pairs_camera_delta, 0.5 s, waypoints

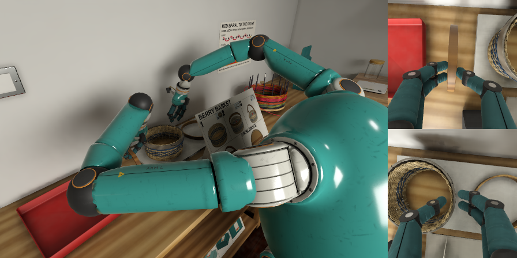R -92 -53 1032, -27 77 59, 55 -38 74, 20, tips 0 -19 145, 12 18 146, -12 18 147. L -232 87 798, -31 69 66, 67 -33 66, 11, tips 0 14 144, 12 -14 146, -12 -14 146. Base. Camera 609, 0 -87 -50

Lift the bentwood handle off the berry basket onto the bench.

R: rotation rx=+0.0 ry=-0.1 rz=+0.0 grip=+1 thumb thumb_x=+0 thumb_y=+0 thumb_z=+0 index index_x=+0 index_y=+0 index_z=+0 middle middle_x=+0 middle_y=+0 middle_z=+0 | L: position x=+0 y=+2 z=+0 rotation rx=-0.1 ry=+0.7 rz=+0.3 grip=+9 thumb thumb_x=+0 thumb_y=+4 thumb_z=+0 index index_x=+0 index_y=-6 index_z=+0 middle middle_x=+0 middle_y=-6 middle_z=+0 | base forward=+0 left=+0 turn_left=+0.0
